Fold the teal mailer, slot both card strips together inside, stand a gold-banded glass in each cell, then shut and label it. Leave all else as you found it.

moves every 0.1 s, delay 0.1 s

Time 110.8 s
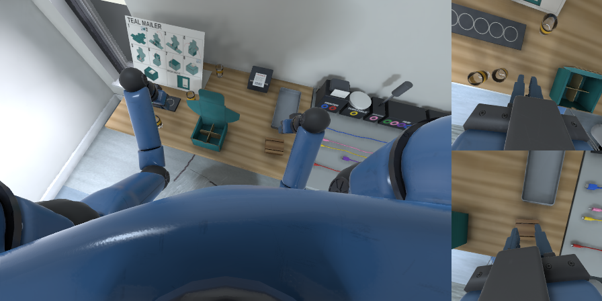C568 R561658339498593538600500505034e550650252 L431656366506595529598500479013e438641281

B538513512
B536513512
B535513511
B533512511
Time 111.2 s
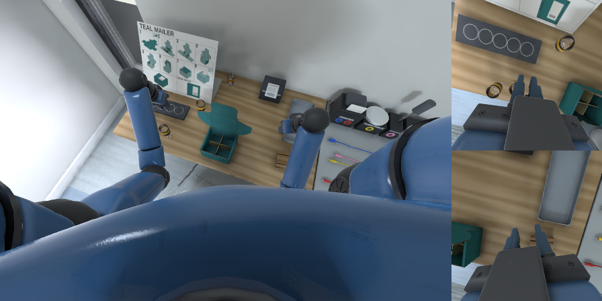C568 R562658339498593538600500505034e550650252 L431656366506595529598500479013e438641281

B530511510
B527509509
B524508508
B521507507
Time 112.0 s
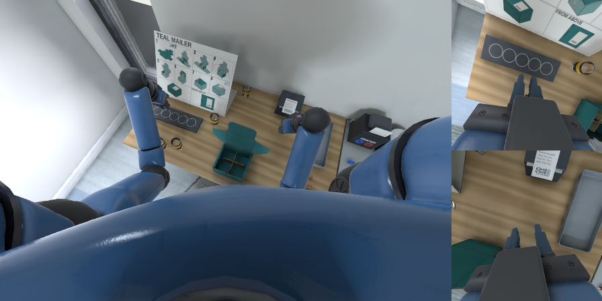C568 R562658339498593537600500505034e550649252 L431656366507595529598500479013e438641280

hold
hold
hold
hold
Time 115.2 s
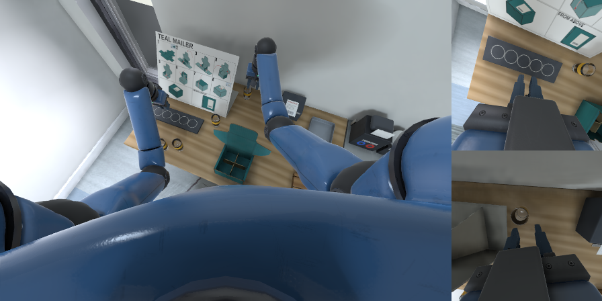C568 R532668406495599514599507487034e544624319 L431656366506595529598500479013e438641281

hold
R501507507
R502514513
R502515513
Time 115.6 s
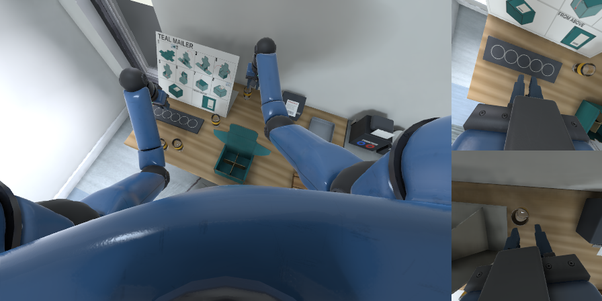C568 R532669407495599514599507487034e544623320 L431656366506595529598500479013e438641281

R501514509
R501515505
R500517502
R500515500
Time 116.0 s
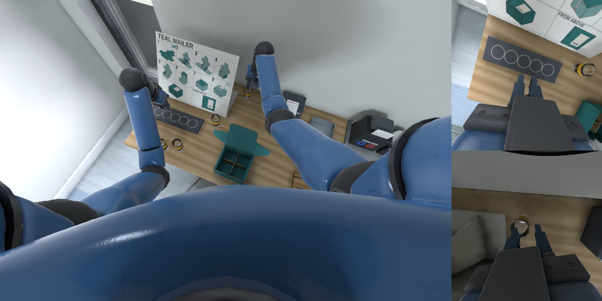C568 R532676411495599514599507487034e544619323 L431656366506595529598500479013e438641281

R500511500
R500506500
hold
hold
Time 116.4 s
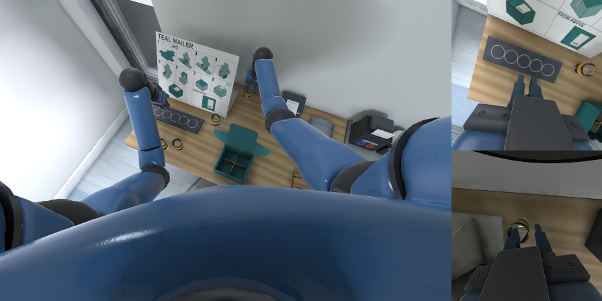C568 R532681412495599514599507487034e544619324 L431656366506595529598500479013e438641281

R500499499500500500495
hold
hold
R500500500500500500495
hold
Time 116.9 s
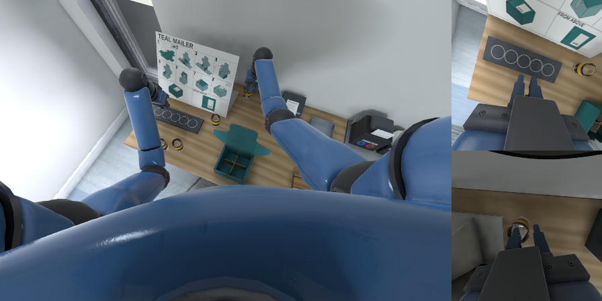C568 R532681412495599514599507487024e544619324 L431656366506595529598500479013e438641281

R500499500500500500495
hold
R500499500500500500495
R500500500
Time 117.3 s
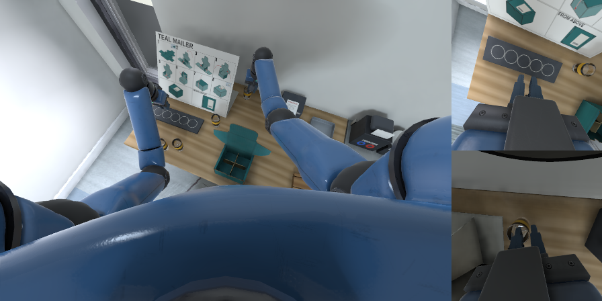C568 R532681412495599514599507487014e544619324 L431656366506595529598500479013e438641281

R500500500500500500496
hold
R500499500500500500497
hold
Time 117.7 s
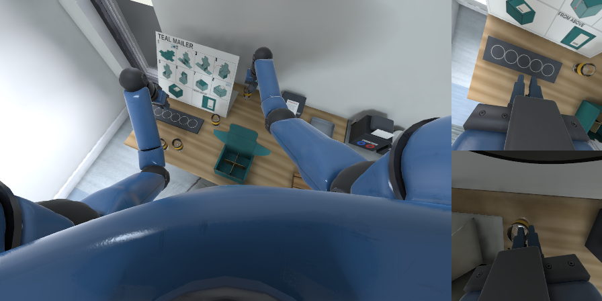C568 R532681412495599514599507487009e544619324 L431656366506595529598500479013e438641281

hold
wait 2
R500498499 L500498500
R500493499e500495499 L500493500e500493500
R500486500e500486499 L500486499e500486499
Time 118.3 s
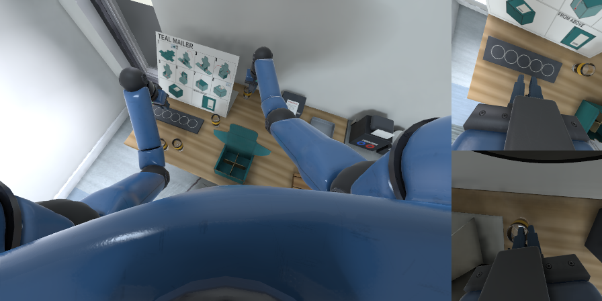C568 R532681411495599514599507487008e544619324 L431655366506595529598500479013e438641281

R500479500e500481500 L500480499e500481500
R500475499e500481499 L500476499e500479502
R500475499e500481499 L500475500e500479502
R500479500e500481500 L500479500e500480501
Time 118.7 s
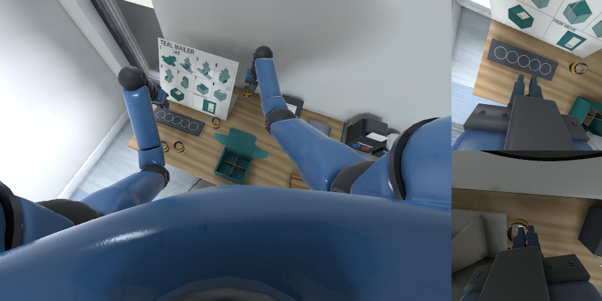C568 R532679412495599514599507487008e544620324 L431654366506595529598500479013e438641281

R500481500e500481500 L500481500e500481500
R500480500e500481500 L500480500e500481500
R500479500e500481499 L500480500e500480500
R500480500e500481500 L500480499e500480499
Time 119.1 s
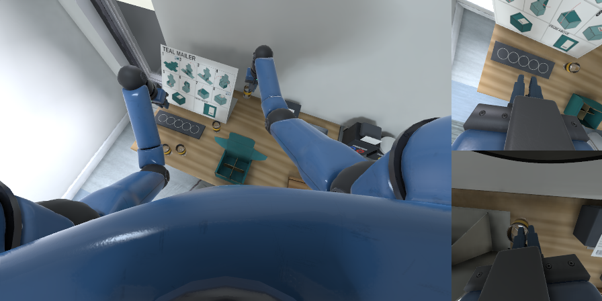C568 R532679411495599514599507487008e544620323 L431654366506595529598500479013e438641282

R500481499e500481500 L500481499e500481499
R500481500e500481499 L500481499e500481499
R500480500e500481499 L500481500e500481500
R500480500e500481499 L500481500e500481500
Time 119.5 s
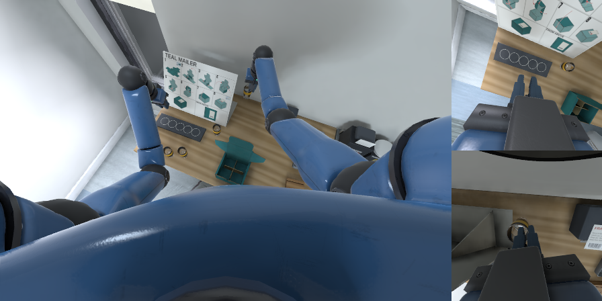C568 R532679412495599514599507487008e544620324 L431654366506595529598500479013e438641282

R500483500e500481499 L500483500e500481499
R500489499e500482500 L500488499e501483496
R500494500
hold
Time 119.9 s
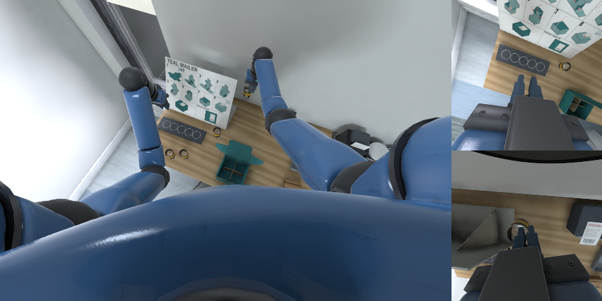C568 R532681412495599514599507487008e544620324 L431656366506595529598500479013e438641281

L500500500
R500499500
hold
R499498496
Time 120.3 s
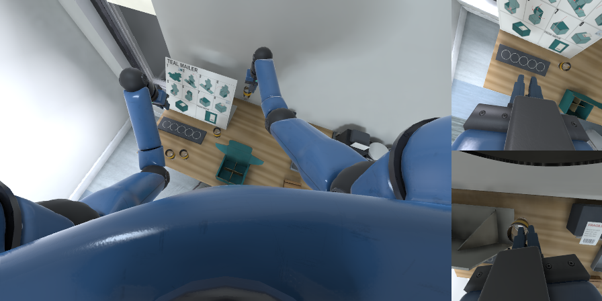C568 R532681412495599514599507487008e544619324 L431656366506595529598500479013e438641281

R492494482501499500500
R484490466502498500500
R480489457503498500500
R477488455503498501500
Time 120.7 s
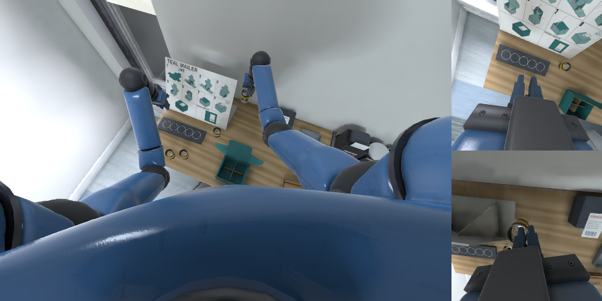C568 R528678401495599516599507489008e543627315 L431656366506595529598500479013e438641280

R476489455502498501500
R475489456502497501500
R473490457502497500500
R471490458502498500500
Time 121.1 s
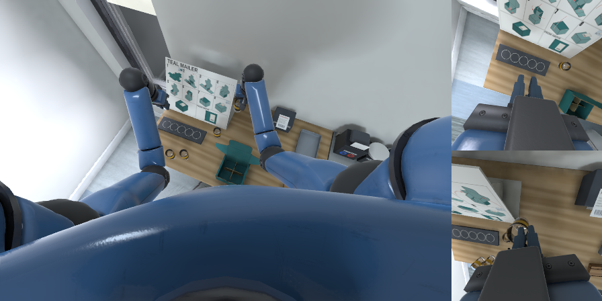C568 R517673382493598520599509493008e541639298 L431656366506595529598500479013e438641281

R470490459502498501500
R468491460503497501500
R466492461503497501500
R465493463503497501500
